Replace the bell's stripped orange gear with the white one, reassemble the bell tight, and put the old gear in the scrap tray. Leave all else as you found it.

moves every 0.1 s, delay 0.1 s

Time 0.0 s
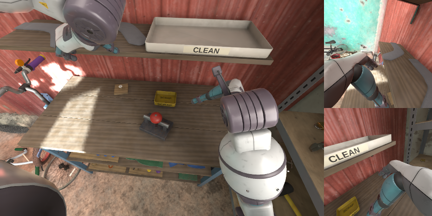C552 R541592342466576556586501552119t521486652i530630654m506630655e574644241 L438556358499576565600497506119t521513652i530370654m506370654e372462303

hold
B499501500
B496505500
B491511500
B487517500
B483522499
B479526499
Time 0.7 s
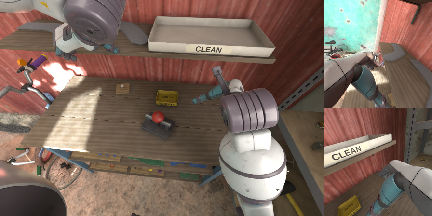C552 R541592342465576556586501552119t521486652i530630654m506630655e573644241 L438556358498576565600497506119t521514652i530370654m506370654e371462303

B475530499
B472534500
B470537500
B469539499
B468539499
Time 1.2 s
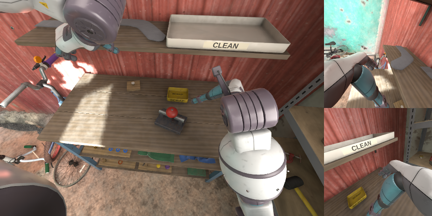C552 R541592342465576556586501552119t521486652i530630654m506630655e574644241 L438555358499576565600497506119t521514652i530370654m506370654e372462303

B468540499
B468539499
B469539499
B471536499
B473534500
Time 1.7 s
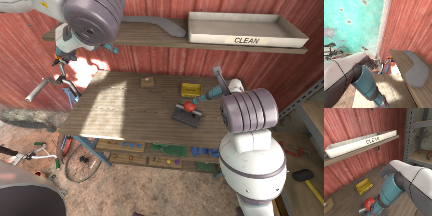C552 R541592342466576556586501552119t521486652i530630654m506630655e574644241 L438556358499576565600497506119t521514652i530370654m506370654e372462303

B476530500
B479526500
B483521499
B487516499
B491511500
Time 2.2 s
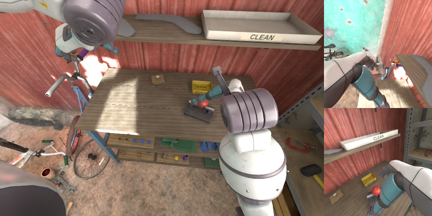C552 R542592342466576556586500552119t521486652i530630654m506630655e575644241 L438556358499576565600496506119t521514652i530370654m506370654e373462303

hold
hold
hold
hold
hold
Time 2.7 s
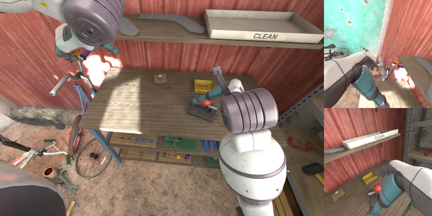C552 R541592342466576556586501552119t521486652i530630654m506630655e574644241 L438556358499576565600497506119t521514652i530370654m506370654e372462303

hold
hold
hold
hold
hold
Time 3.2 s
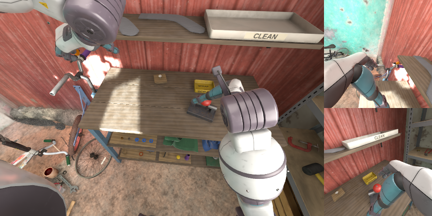C552 R542592342466576556586501552119t521486652i530630654m506630655e575644241 L438556358499576565600497506119t521514652i530370654m506370654e372462303

hold
Li501500500m501500500
Li503500500m502500500
Lm503500500
Li503499500
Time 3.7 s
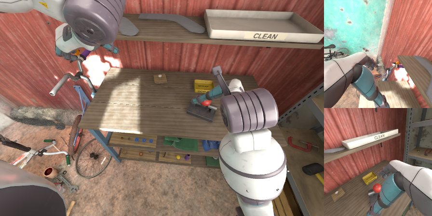C552 R541592342466576556586501552119t521486652i530630654m506630655e574644241 L438556358499576565600497506119t521514652i532371654m508370654e372462303

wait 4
Ri499500500m500495500
Ri496500500m500471496
Ri494500499m501438475
Ri493500499m502437452
Rm502459448
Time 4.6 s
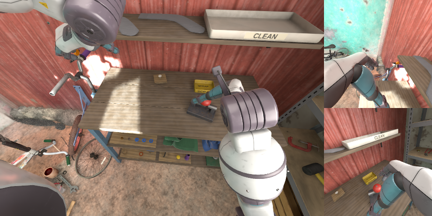C552 R541592342466576556586501552106t521486652i526629653m506597649e574644241 L438556358499576565600497506119t521514652i534370654m509370654e372462303

Rm502484468
Rm501496489
Rm501498493
hold
Rt500501500i500492502 Lt500499500i500502500m500501500
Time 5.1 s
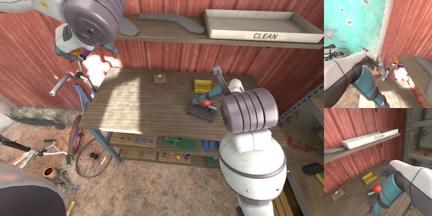C552 R541592342466576556586501552086t521486652i522630653m509555597e574644241 L438556358499576565600497506119t521514652i534370654m509370654e372462303

R503501501499498498500t500505501i500488502 L501500500499499497500t500496501i500505501m500505500
R506502502497495496500t500508501i500486501 L502501501497499494500t500493501i500508501m500508500
R513503503494491491500t500510501i500488500 L504502501494498488500t500490501i500509501m500510500
R520505505492486487500t500510500i500490500 L506504501491496481500t500489500i500510500m500511500
R532508508491480483500t500510500i500490499 L509505502489495474500t500489500i500510500m500511500
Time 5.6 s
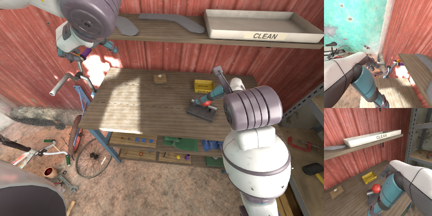C552 R544593342467580550582498557069t522494653i522614654m509554593e579642242 L439556358504579562599489508108t522506653i534379655m509378654e368465302

R540513509490475481500t500510500i500490494e563473490 L511507503487494469500t500489500i500510500m500511500
R549516509490472479500t500511500i501489488 L512508503487494466500t500496500i500501500m500502500
R554518510492470479500t500510497i502490484 L513509502487493465500t500488500i500504500m500505500
R558519511494469480500t501511491i503491487 L513510501488493465500t500498500i500501500m500502500
R561521510497470481500t502511484i502491493 L514511501489493464500t500498500i500504500m500504500
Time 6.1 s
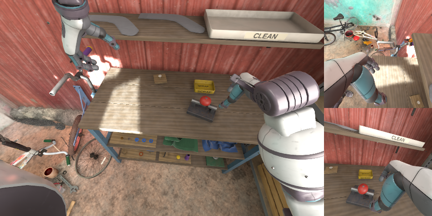C552 R565600345481595524548488587044t522511653i523595642m509554593e608629237 L446560359540579547580445525083t522492653i534389655m509389654e347486295

R563523509500471481500t502509483i501497497 L514512501491493464500t500497500m500503500
R564523508502472482500t501509488i500497499 L515513500492493464500t500488500i499505500m500506500
R564523508504473482500t500509495i500497500 L516514499492492464500t500501500i500501500m501500500
R563523508506475483500t499499503i500498500 L518514499492491464500m500499500
R556522507507479485500t500502501i501495498m500500497 L519515499493490464500
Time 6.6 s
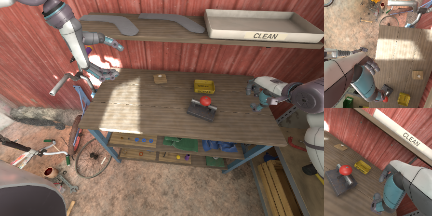C552 R596611349503598518496482598023t524527633i525587635m509554593e632611217 L455564359575550544531416544067t522483653i533395655m509396655e332519285

R548518505507484488500t500497499i500499500m499500500 L520516499494490464500m500499500
R534514503506489491500t501501498 L521517498494489464500e491558470
R522509502504493494500t501504498 L521517497493488464500e496551472
R510505501502496497500i500497500m501500500 L522516497493487465500
Rt500509497i501492497m501500496 L524515498493486465500
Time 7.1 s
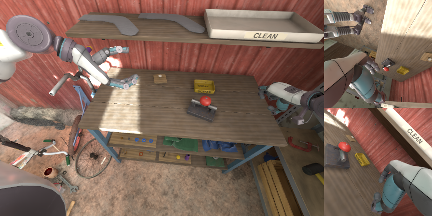C552 R618619352516594530467477591021t524528634i525585635m508554593e640602205 L465570359583507555470422554076t521490653i534393655m509394654e326548273

Rt500501500i500501500m501500500 L525518497492485467500
Rt499500501m500500501 L526516497491484467500
Ri499505502 L528515496490484468500
R500500500 L531515496488484468500
L532514496487484469500
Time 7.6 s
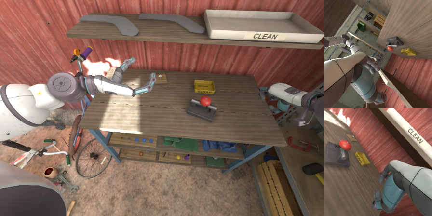C552 R619620352517594531465477591017t524532633i525585635m509554593e641601205 L477576360559474577421462548076t521490653i534393655m509394654e332579264

L533513496485483470500
L533512496484483471500
L534512497482484472500
L534512498479485473500
L535510498476485475500
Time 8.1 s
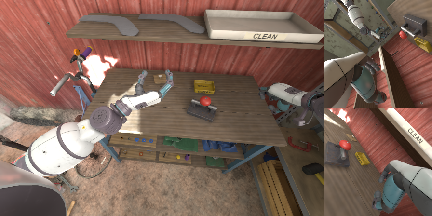C552 R619620352517594531465477591017t524532633i525585635m509554593e641601205 L490583360519477595404518524076t521490653i534393655m509394654e359622256

L535510499473487477500
L535510499471489479500
L535511500469491482500
L535511501467493484500
L536511502466497487500
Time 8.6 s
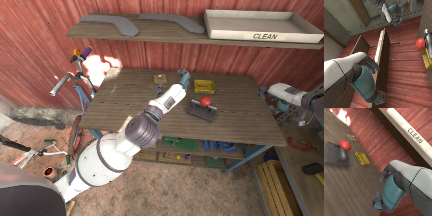C552 R619620352517594531465477591017t524532633i525585635m509554593e641601205 L506590360496520598418555485076t522490653i534393655m509393654e395644259

L537512503465501489500
L537513505464506493500
L537514505463509496500
L536514506464513498500
L536515506465516500500e534481553
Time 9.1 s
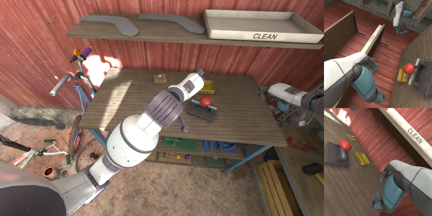C552 R619620352517594531465476591017t524532633i525585635m509554593e641601205 L525599360504572569425548454076t522490653i534393655m509393654e425647277

L537519510466516502500e521472562
L539524516466514505500e516465565
L535529522470510507500e514463559
L531529524475506509500e515465548
L522525519483502508500e508472536
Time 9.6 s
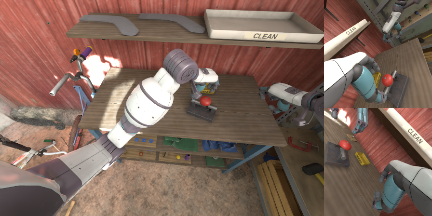C552 R619619352517594531465476591017t524532633i525585635m509554593e641601205 L544610363509598517412516455076t522490653i534393655m509393654e438633305

L514516514490500505500e505481523
L505509507496499502500
hold
hold
hold
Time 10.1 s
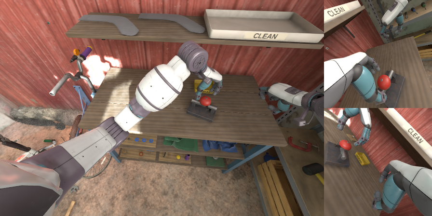C552 R619619352517594531465476591017t524532633i525585635m509554593e641601205 L550618368500600500411500455076t522490653i534393655m509393654e442624316

hold
hold
L500501501500502500500t500498500i500501500m500501500
L500501501500503500500t500499500i500499500m500501500
L501502501500506500500t500493500i500502500m500503500
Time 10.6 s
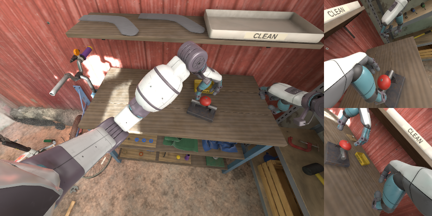C552 R619619352516594531465476591017t524532633i525585635m509554593e641601205 L550618369500600500410500456076t522490653i534394655m509394654e441624316

L502503501500510500500t500499500i500501500m500501500
L502505501500514500500i500499500
L502506502500516500500t500493500i500504500m500504500
L503506502500517500500t499500500i500501500m500501500
L503505502500518500500t500499500m500501500
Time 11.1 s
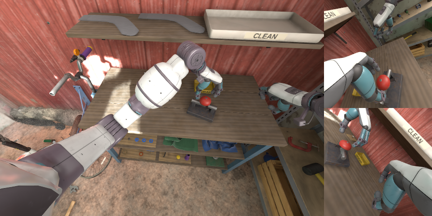C552 R619619352517594531465476591017t524532633i525585635m509554593e641601205 L551620369500600500403500476067t522484653i534396655m509397655e440622318

L503505502500518500500t500504500i500501500
L503506502500516500500t500499500m500502500
L503507502500512500500t500498500i500504500m500504500
L502510500500509500500t500499500i500500499m500501500
L501513500500505500500t500494500i500503500m500503500
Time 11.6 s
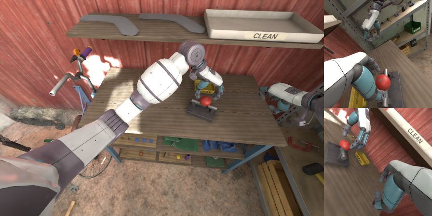C552 R619619352517594531465476591017t524532633i525585635m509554593e641601205 L553623370500600501400500502065t521485653i534398655m509400655e441619322

L500516500t500499500i500501500m500501500
L500515500500501500500t500497500i500502500m500502500
L500512500t500492499i500505500m500505499
L500506500t500498500i500503500m500503500
Lt500496500i500505500m500505500
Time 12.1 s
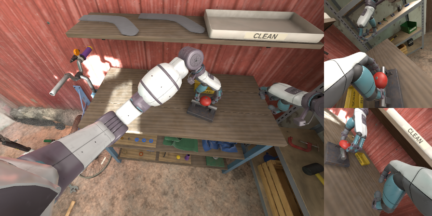C552 R619619352516594531465476591017t524532633i525585635m509554593e641601205 L553630370500600501400500506055t522478653i534402655m509403654e441620320

Lt500497500i500499500m500504500
Li500499500m500500501
Lt500498500i500502500m500502500
Lt501489498i499508499m500507498
Lt501480496i499512498m500512496
Lt502477495i499513498m499513496
L500500500500499500500t502477495i499513498m499513497
L500500500500497500500
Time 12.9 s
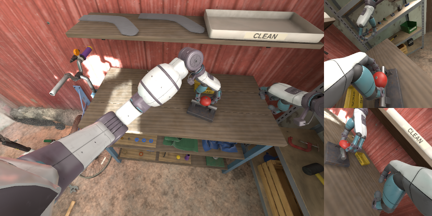C552 R619619352516594531465476591017t524532633i525585635m509554593e641601205 L553630370500600501400500506050t521475653i534404654m509406654e440620320

L500500500500493500500
L500500500500487500500
L499500501500479500500
L500500501500470500500
L500500501500460500500
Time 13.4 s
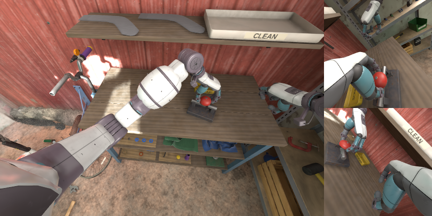C552 R619619352516594531465476591017t524532633i525585635m509554593e641601205 L553630370500600500401500489049t519475653i535405654m509406654e440623318

L500500501501453500500e513522473
L500500501501451500500
L501500500501455500500e514509488
L501500501501463500500e502495507
L501500502501475501500e497489514
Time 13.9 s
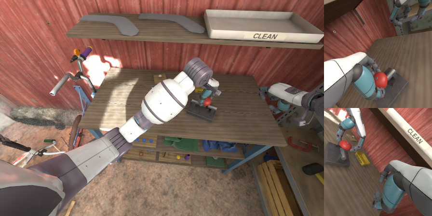C552 R619619352516594531465476591017t524532633i525585635m509554593e641601205 L552630370500600499434499425049t521476653i534405654m508408654e445631307

hold
hold
L500500502501500500500
hold
hold
